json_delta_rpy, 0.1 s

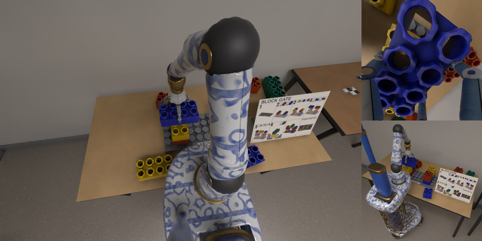R 443 98 233, 1 0 -100, 100 1 1, 119, tips 0 -81 145, 49 33 147, -54 32 148. Base. Head -8 60. Camera 7 142 859, 50 -7 -87, -14 -99 0

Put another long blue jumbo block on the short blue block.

{"arm": {"position": {"x": 0.1, "y": -0.1, "z": -1.4}, "grip": 0.73}}
